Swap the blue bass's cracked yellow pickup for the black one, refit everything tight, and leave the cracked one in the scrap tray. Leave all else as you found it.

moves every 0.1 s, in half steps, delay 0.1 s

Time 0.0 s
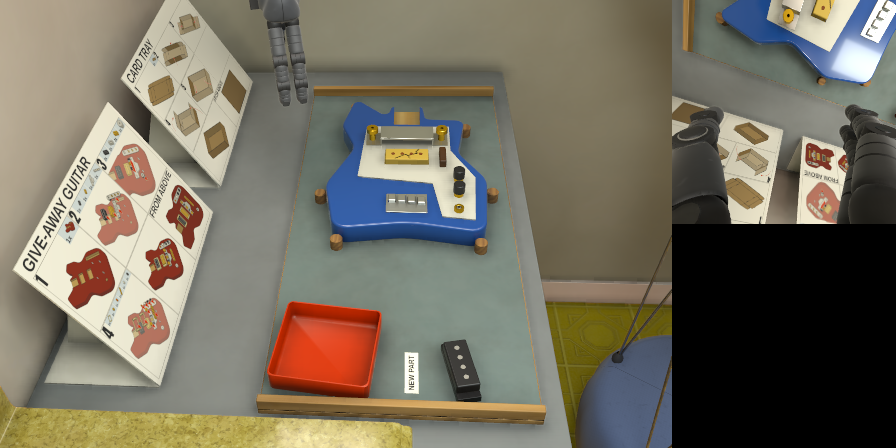C542 R467665547500600500520500402153t500408677i515590678m485590678e565569598

R502496498
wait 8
Rt500501500i500499500m500499500
Rt500509500i500491500m500491500
R504498498t500512500i500488500m500488500
Rt500511500i500489500m500489500
Rt500509499i500490499m500490499
Rt500507499i500489499m500489499
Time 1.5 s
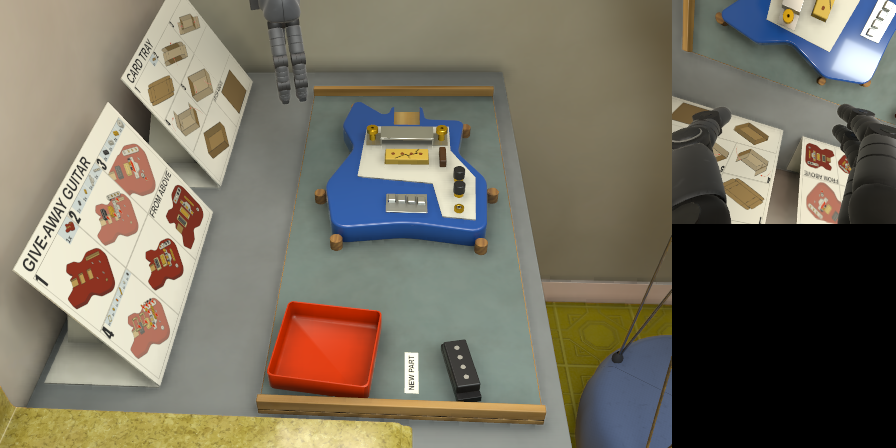C542 R467665547499600500520500402134t500421677i515577679m485577679e565569599

Rt500506500i500489500m500489500
Rt500506500i500488500m500488500
Rt500507500i500488500m500488500
R504494498t500508500i500488500m500488500
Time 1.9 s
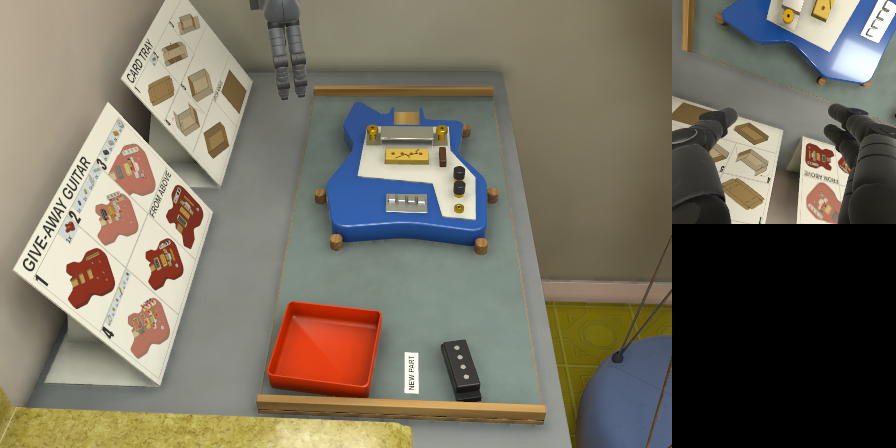C542 R467665547500600500520500402109t500430677i515561678m485561678e565569599

Rt500508500i500488500m500488500
R504494496t500509500i500488499m500488499
Rt500509500i500488494m500488494
R504496498t500509500i500488489m500488489
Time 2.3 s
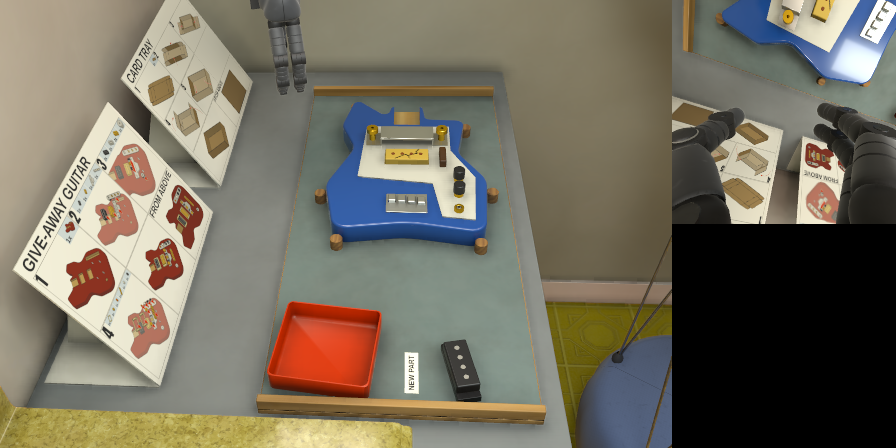C542 R467665546499600500520500402084t500440677i515547676m485547676e565569598

Rt500509500i500487484m500487484
Rt500510499i500489487m500489487
Rt500512493i500490493m500490493 B500503498
Rt500512488i500491498m500491498 B501510493
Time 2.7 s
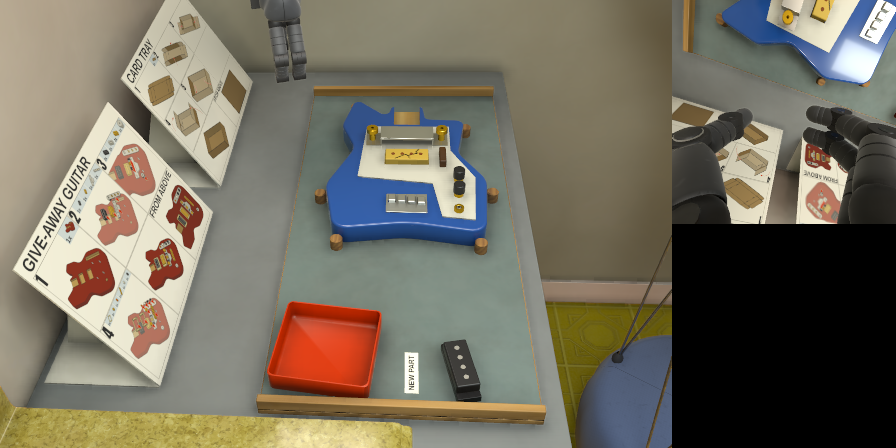C542 R468665547500600500520500402057t500453675i515532661m485532661e566569598

Rt500512484i500494500m500494500 B503519487
Rt500511488i500496500m500496500 B504527480
Rt500509493 B506535474
Rt500507498 B507543469
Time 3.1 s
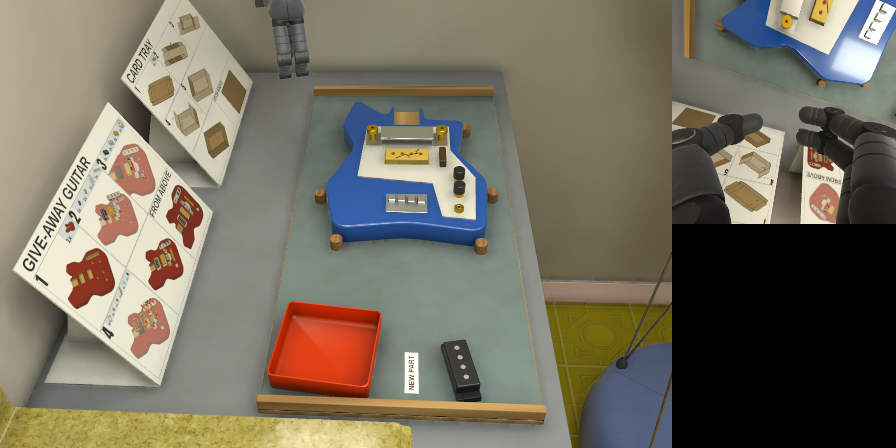C542 R471665548499600500514500401036t500468659i515525660m485525660e572569594

Rt500506500 B508550464
Rt500494503i500499500m500499500 B509556460
Rt500503500 B510561457
B511564454
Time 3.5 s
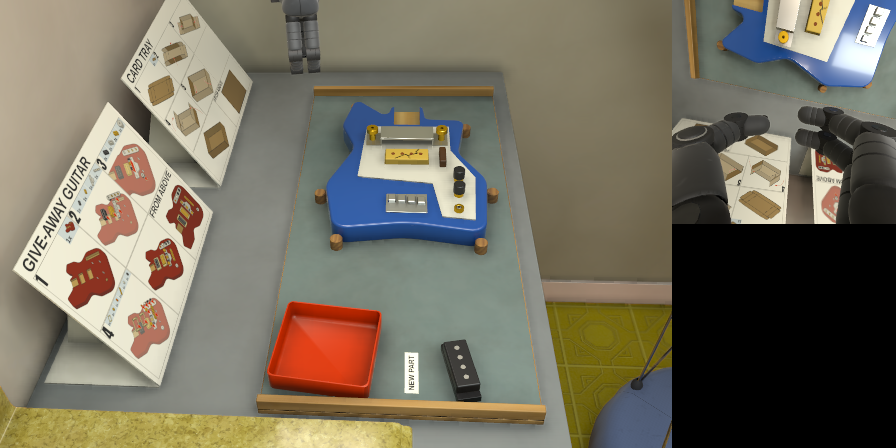C542 R478665551499600500504500400034t500469660i515525660m485525660e584569585

R502498498500500498500 B512567452
B512569451
B512568451
R502496500 B512568451
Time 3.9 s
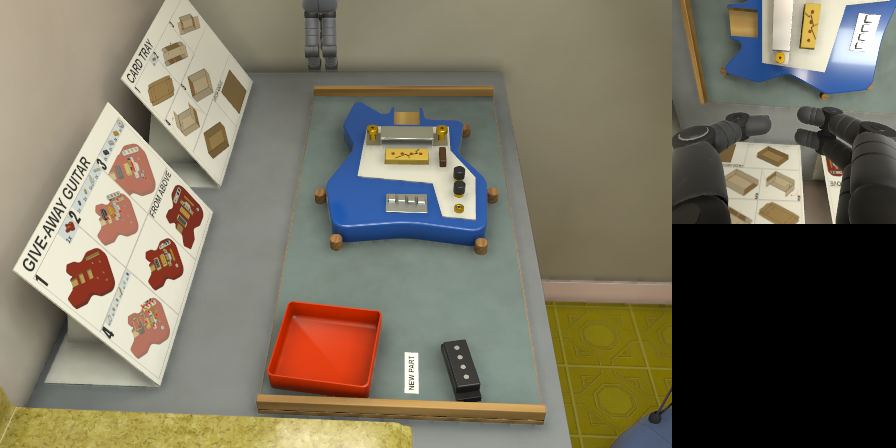C542 R489665554500600500488500401028t500474659i515524660m485524660e598569571

B511565454
B510561456
B510557458
B509552463
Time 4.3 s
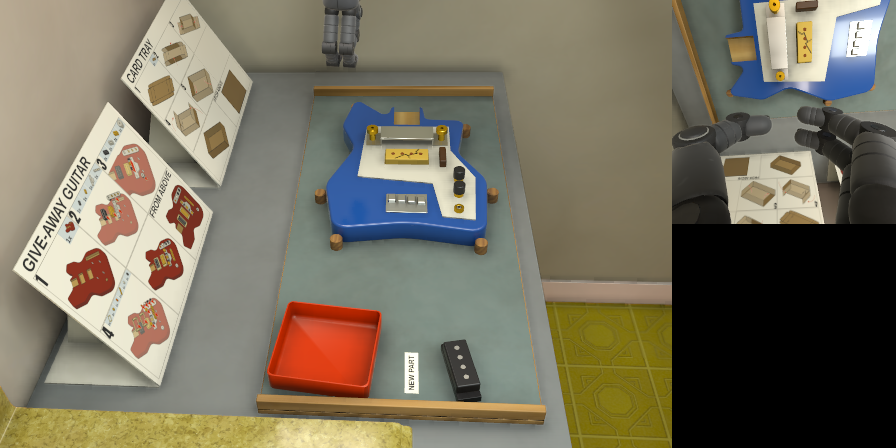C542 R498665555500600500476500403028t500474659i515524660m485524660e609569558

B507546467
B506538473
B505530479
B503522484
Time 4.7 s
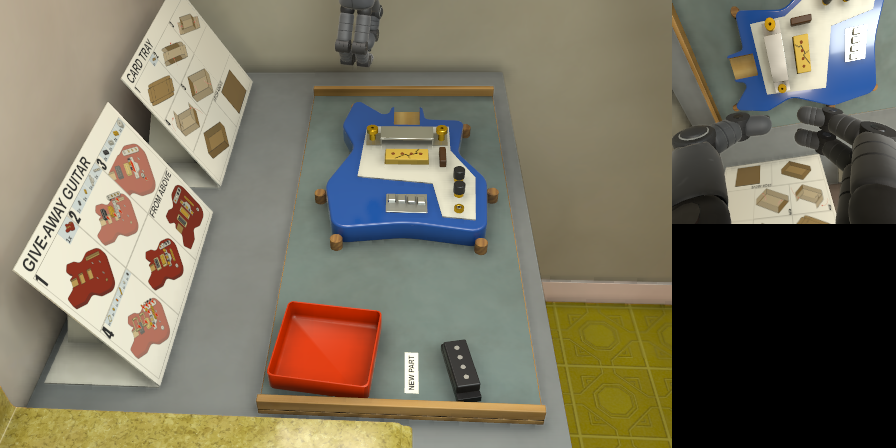C542 R504665555500600500467500406028t500474659i515524660m485524660e615569548

B502513490
hold
hold
R515504483500484500500
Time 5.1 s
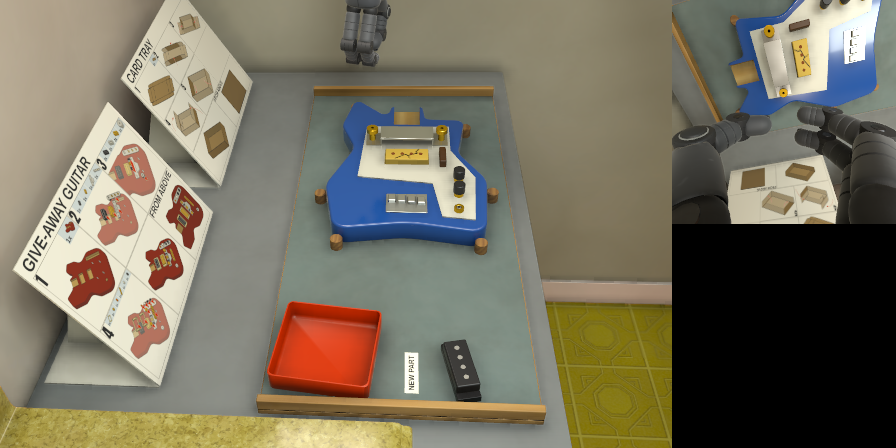C542 R506665555500600500465500407028t500474659i515524660m485524660e616569546

R528508466500466500500
R543514452500450502500
R549520445500440502500
R553524441500434500500e535490514
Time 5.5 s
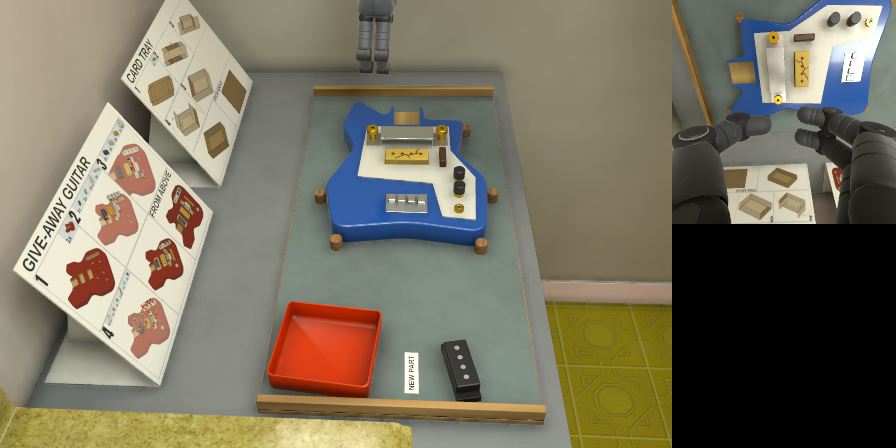C542 R513668548499600500493500400028t500474659i515524660m485524660e624568550

R556524439500432498500e533488510
R558524437498432500500e533494514
R558524439498432500500e533496514
R557524441498432500500e527496512
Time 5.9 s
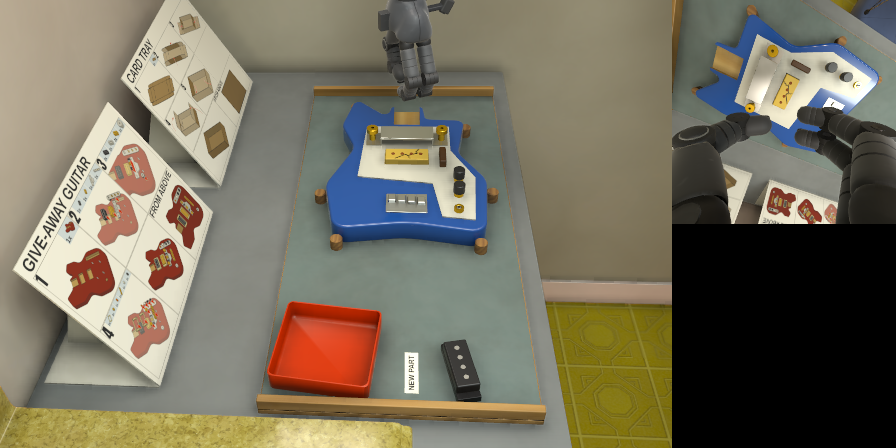C542 R526675533499600501549501413028t500474659i515524660m485524660e632565552

R556524439498432498500e523502513
R556524439498432498500e518526527
R556524439498432500500e518528529
R553522443498436500500
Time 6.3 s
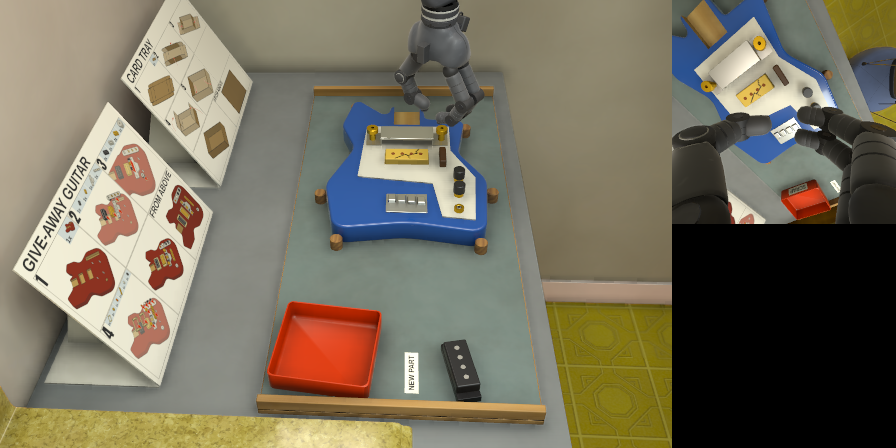C542 R536680522500600501582501443028t500474659i515524660m485524660e638567556

R551520443498438500500
R545518450498446498500
R536516458498456498500e505516512
R528512468498466500500e503530522
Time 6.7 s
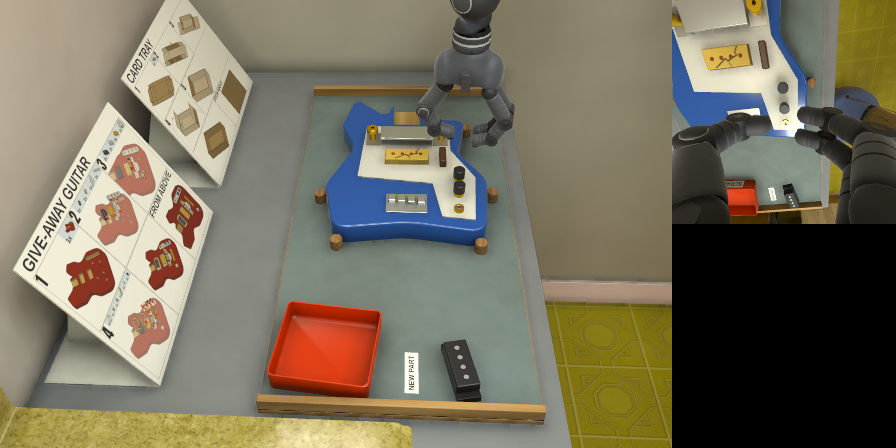C542 R547686510500600500599500488028t500474659i515524660m485524660e640567558

R521508477498474500500e501528520
R513504487500486500500
R504498492500496500500
hold
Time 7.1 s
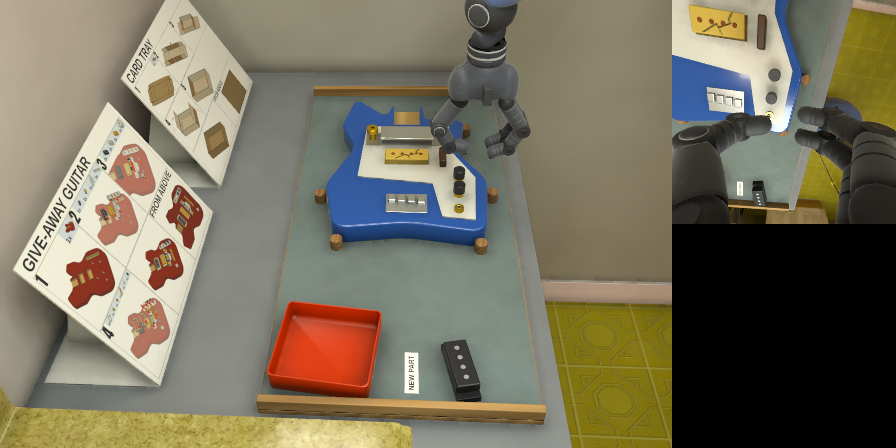C542 R550687507500600500600500500028t500474659i515524660m485524660e640570560

hold
R494516498
R486538497
R480556497
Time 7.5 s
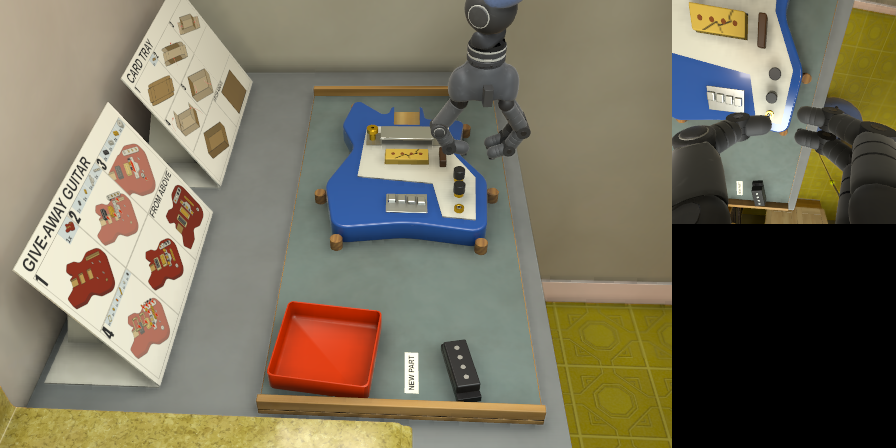C542 R548691507500600500600500500028t500474659i515524660m485524660e637572560

R478562495
R480560495e465546512
R486552495t500503500i500497500m500497500e471558518
R494540498t500503499i500497499m500497499e481550519
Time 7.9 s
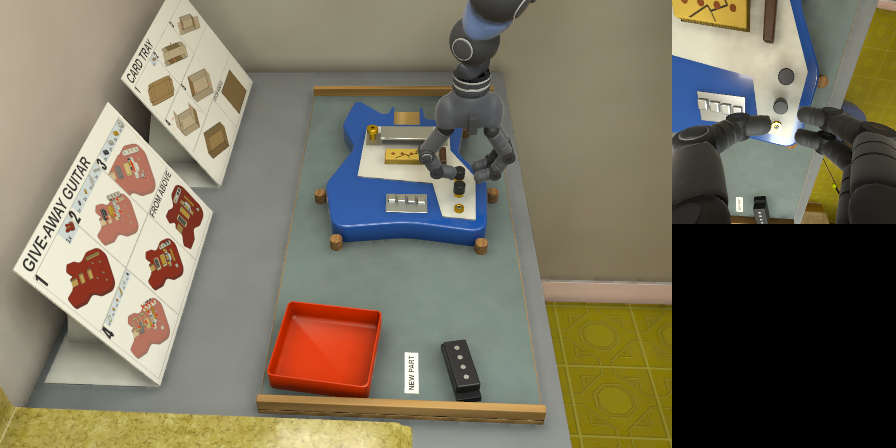C542 R544703506500600500600500500028t500474659i515524660m485524660e629582562

R500528498t500502500i500498500m500498500
R502512496t500503498i500496498m500496498
R502504496t500507496i500493497m500493497
Rt500501500i500499500m500499500
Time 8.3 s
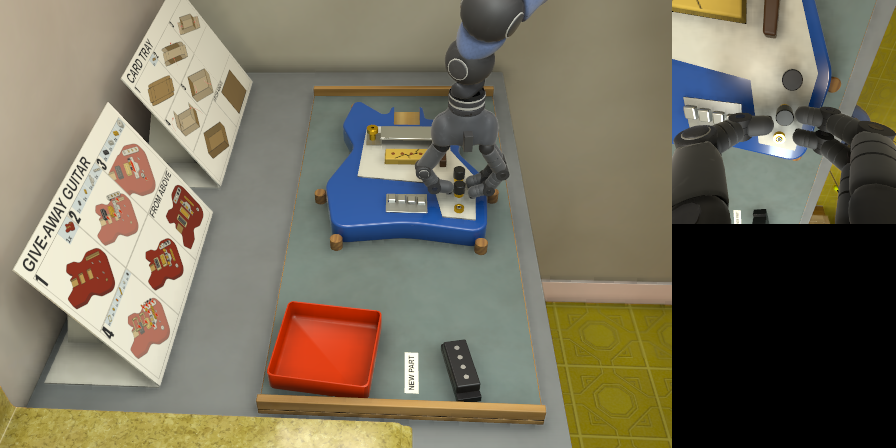C542 R543709506500600500600500500018t500479657i515520659m485519659e628585564

Rt500498502i500502502m500502502
R500496498i500503502m500504502
R502492498i500503501
R502490500i500501500
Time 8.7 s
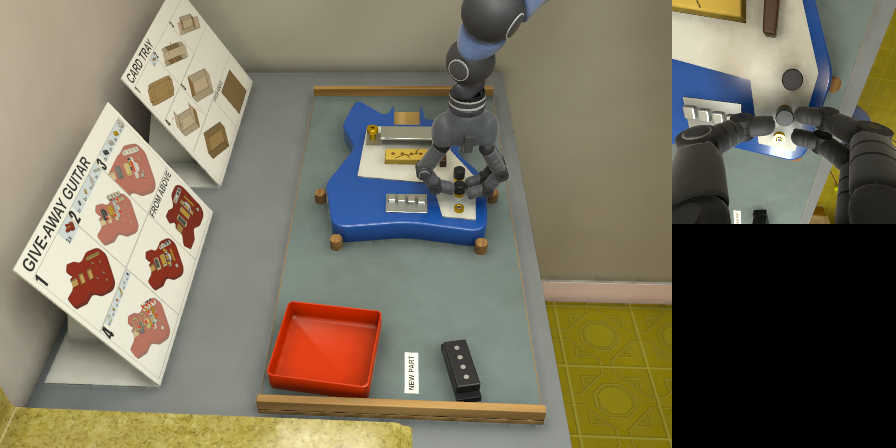C542 R543709507500600500600500500022t500477659i515522660m485521660e628585564

R502492500
R502496498
hold
hold
Rt500506500i500495500m500495500
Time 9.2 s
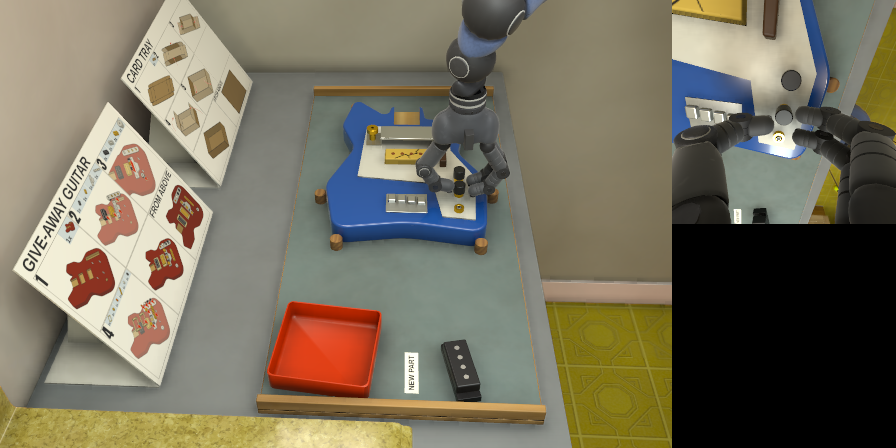C542 R544708507500600500600500500023t500477659i515522660m485521660e629585564

hold
Ri500495500m500495500
Rt500499500i500495500m500495500
Ri500499500m500495500
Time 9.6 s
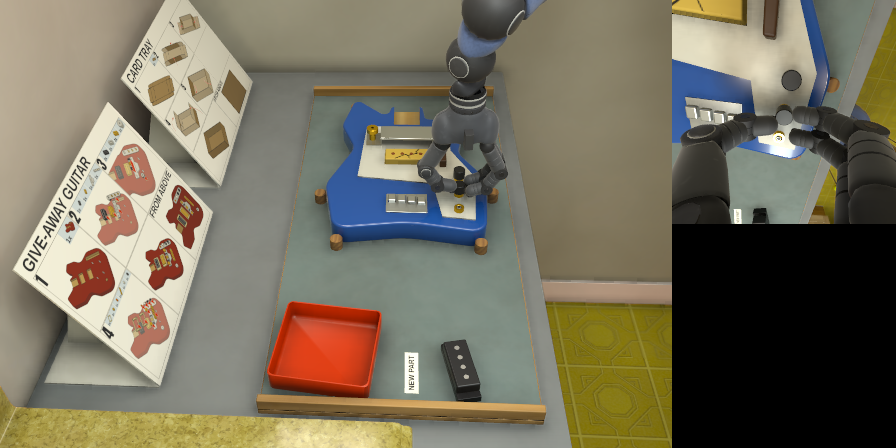C542 R544708507500600500600500500014t500481659i515518661m485516660e629585564

Ri500500499m500495500
Rm500495500
Rm500495500
Rt500501500m500498500
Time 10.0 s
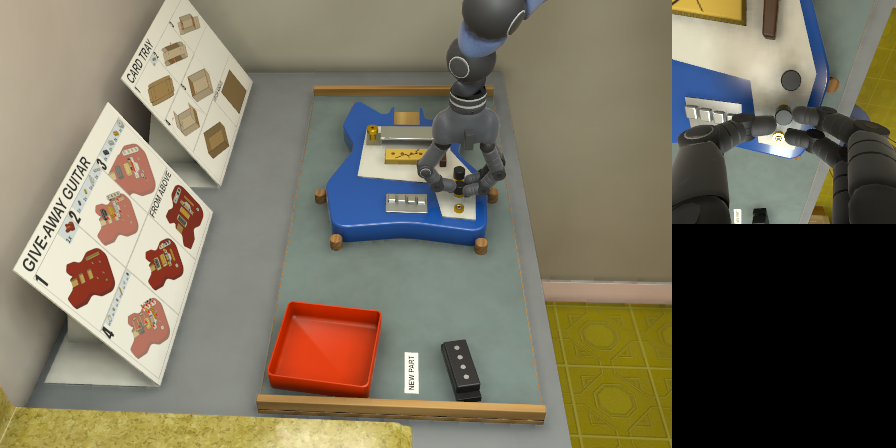C542 R544708507500600500600500500012t500480659i515518660m485509660e629585564

Rt500504498i500497498m500499498
Rt500507496i500494497m500497497
Rt500509495i500492496m500495496
Rm500496498
Rt500509496i500492497m500497499
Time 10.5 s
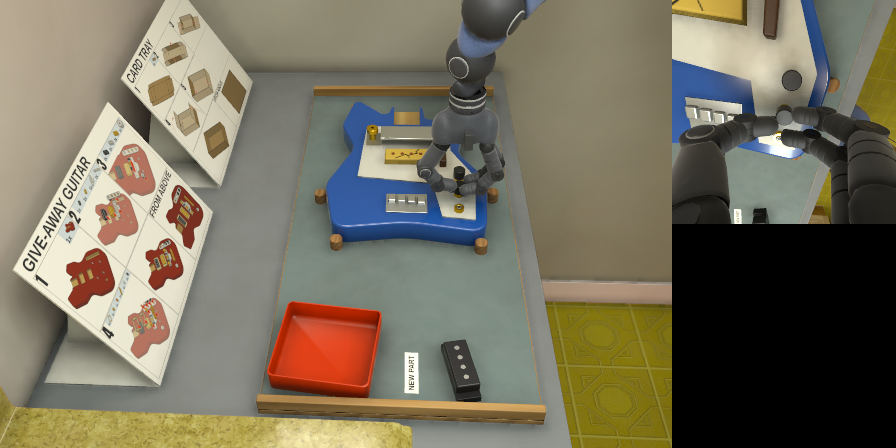C542 R544708507500600500600500500007t500482658i515518659m485505657e629585564

Ri500491497m500498500
Rm500498500
Rt500509496i500490497m500498500
R502496498i500489496
R502492498
R502490498
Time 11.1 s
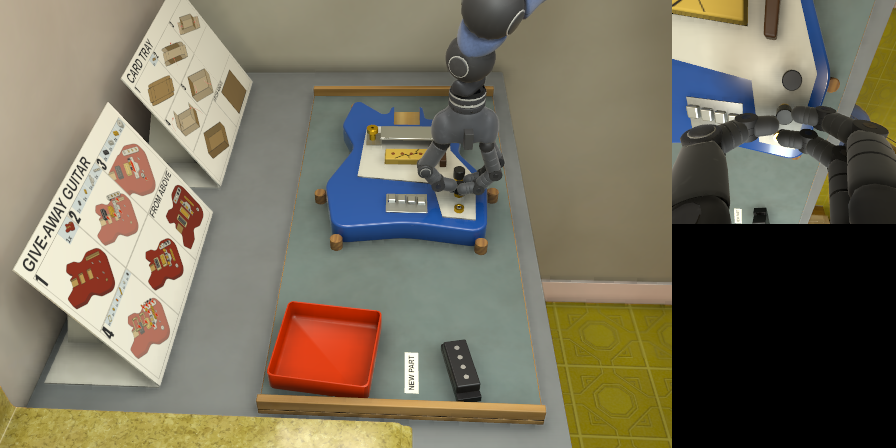C542 R544707507500600500600500500005t500483660i515517661m485502657e629584564

R502486498t500511494i500488495m500498500
R502484496
R502482496
hold
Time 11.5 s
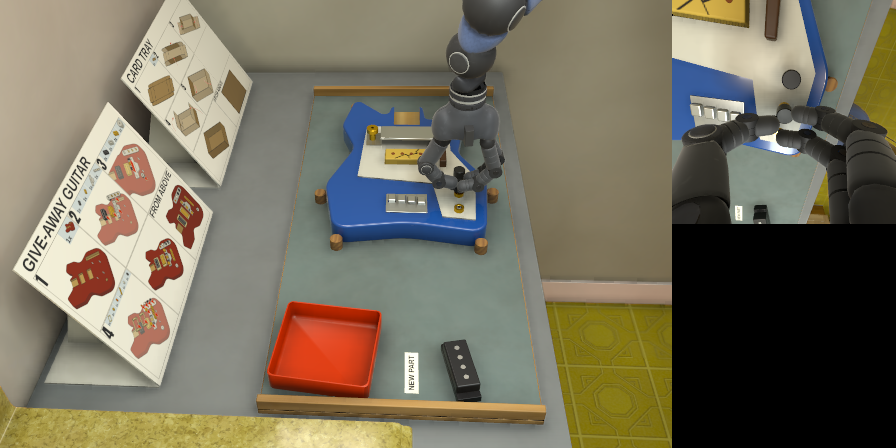C542 R544705507500600500600500500004t500483660i515518662m485501657e629584564

R502494498
hold
hold
R492482494
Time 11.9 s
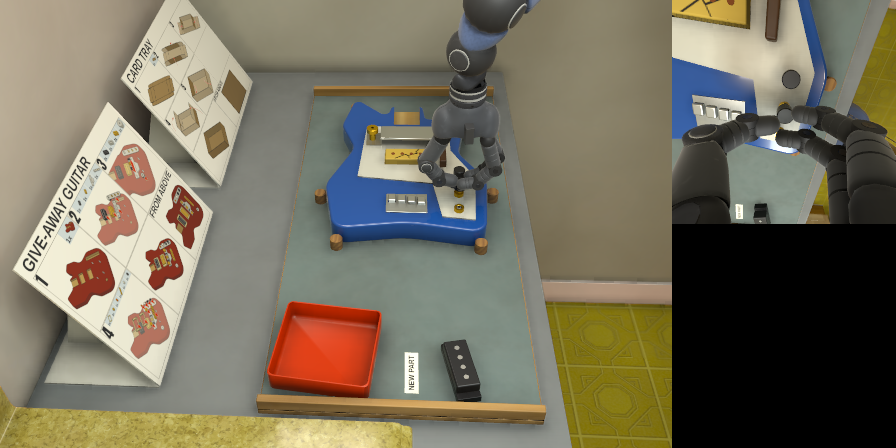C542 R543705507500600500600500500003t500484660i515518662m485501656e630583564

R479470487t500509495i500488494
R453476475t500508496i500488494m500501501
R432490464500502500500t500505497i500490495m500503502e436492458
R416498459t500503498i500492496m500504503
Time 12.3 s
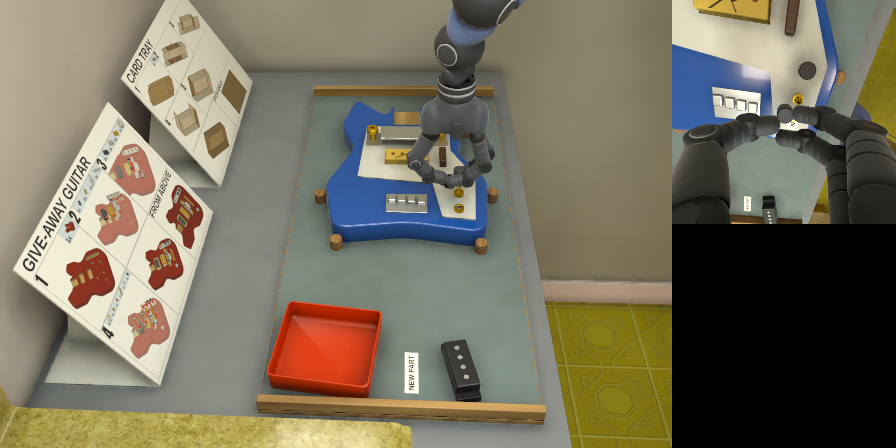C542 R534701502500600499600500499004t500484660i515518662m485501657e621581558

R410498457502502500500
R410498457m500502501
R410496457500504502500t500505497i500491495
R410496457m500500499e429508444
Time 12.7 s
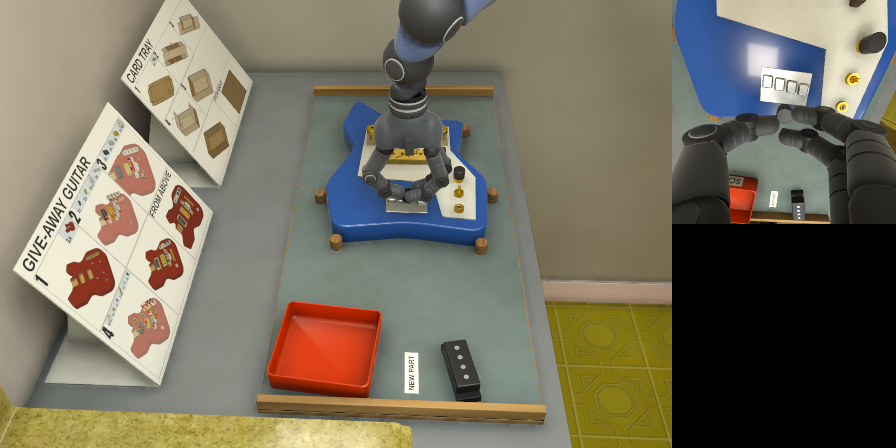C542 R512701493501600500600499497005t500483660i515517662m485505659e604581546

R412498457500502502500t500506497m500499499e429506440
R410498455500502502500t500507496i500490495e428512436
R408496457m500498499
R410498457502502502500
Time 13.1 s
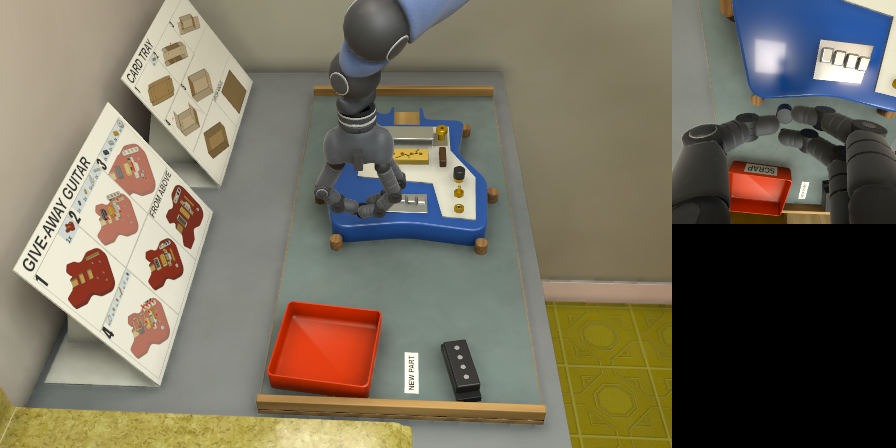C542 R494701485501600499600499496005t500483660i515517662m485504658e588582531

R412498457502504502500
R412502457
R420514461500502504500
R445538473
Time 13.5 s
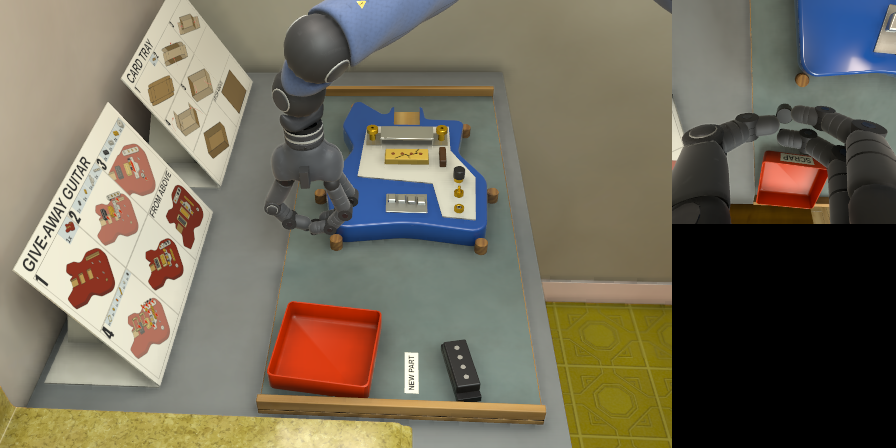C542 R475703476501600499600499494004t500483660i515517662m485503658e574587515

R471560486
R490562495e476540493
R500554496
R502540496
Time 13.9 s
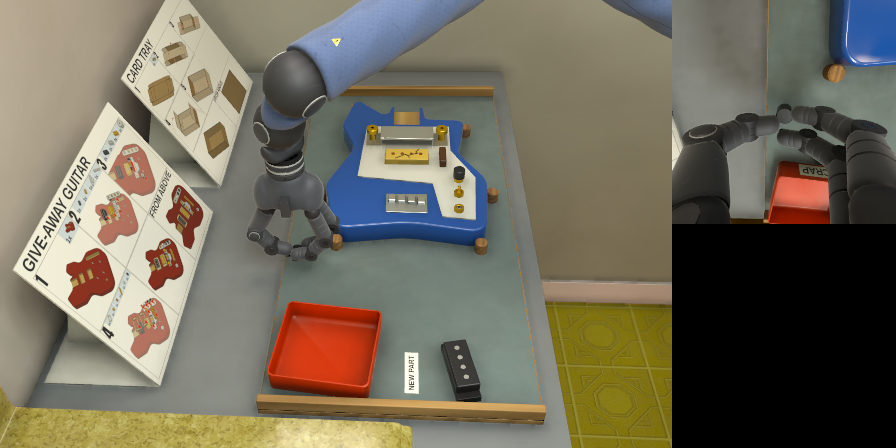C542 R470715475500600499600500493004t500483660i515517662m485502658e569595513

R504530498t500505497i500492496m500502501
R502514498t500504497i500493496m500503501
Rt500504498
Ri500492496m500501501
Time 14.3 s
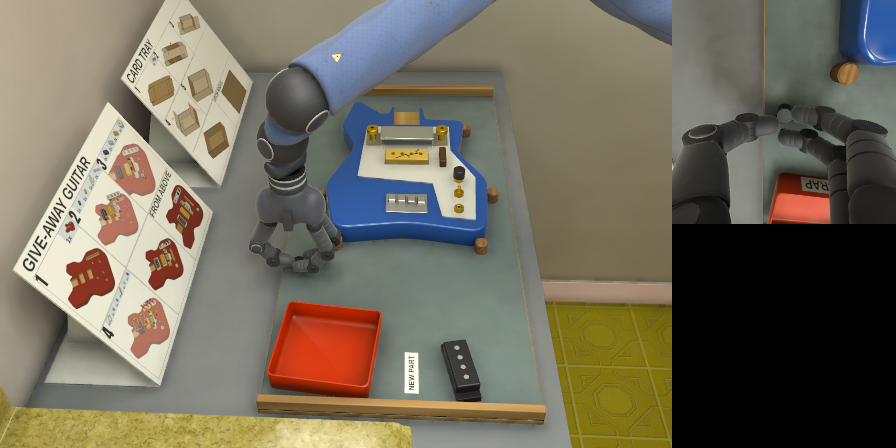C542 R471720475500600499600500493006t500483660i515517661m485505659e568597514

hold
R502500498
R502504498
R502498498
hold
Rt500505497
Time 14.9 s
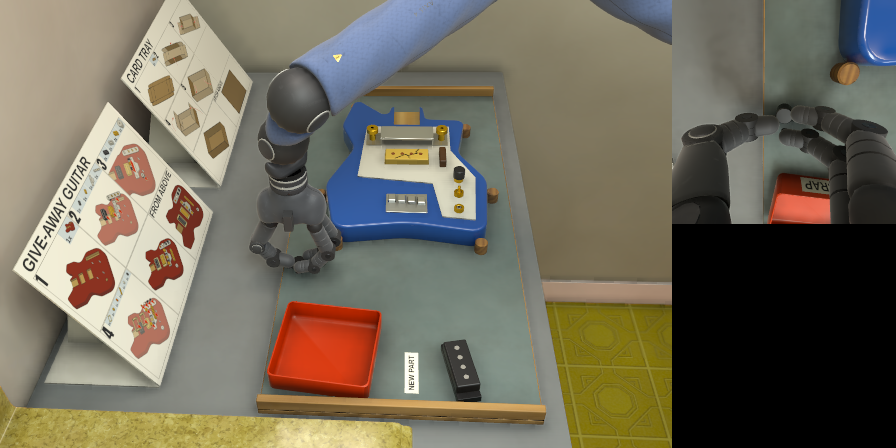C542 R471720475500600500600500493006t500483660i515517661m485505659e568598514

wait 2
R500496498
Rt500504498i500494498
Rt500502499i500498499
Rt500499500i500501500m500501500
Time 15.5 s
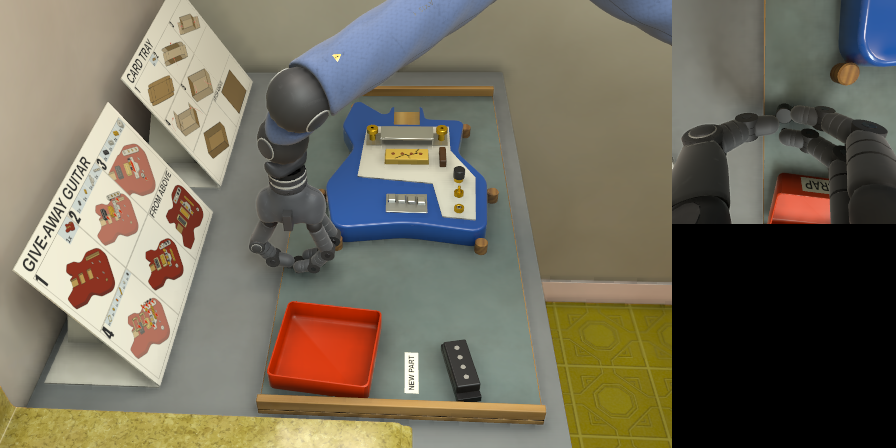C542 R471720475500600499600500493006t500483660i515517661m485505659e568598514

Rt500498500i500502500m500502500
Rt500496500i500504500m500504500
Rt500495500i500505500m500508500
Rt500495499i500506499m500515500
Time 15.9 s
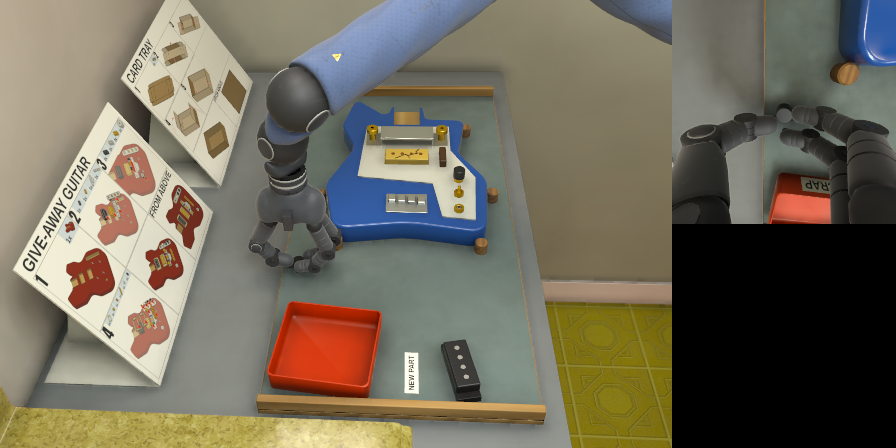C542 R471720475500600499600500493011t500480660i515519661m485507659e568597514

Rt500497499i500502499m500513501
Rt500499499i500500499
hold
hold
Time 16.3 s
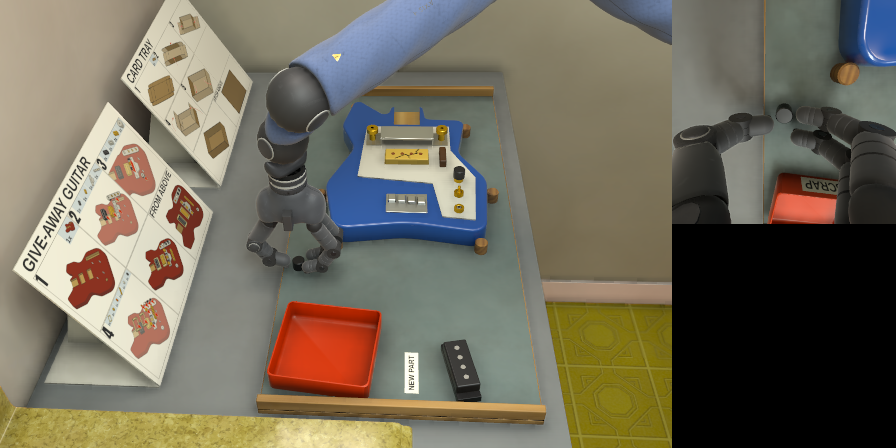C542 R471720475500600499600500493023t500476659i515522660m485521660e568597514

hold
R502478498
R502454498
R506430500
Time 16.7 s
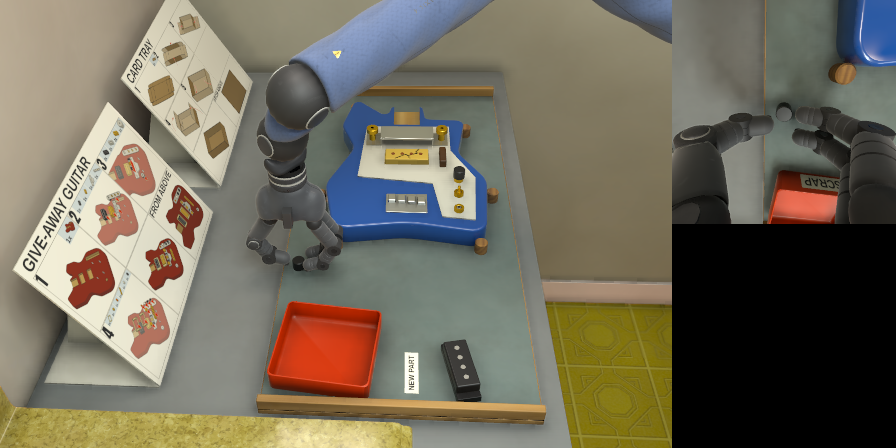C542 R471714475499600499600501493023t500477659i515522660m485521660e569595514

R516418505t500497500i500502500m500503500
R541430520
R566454538500498498500m500503500
R581476549e556474563
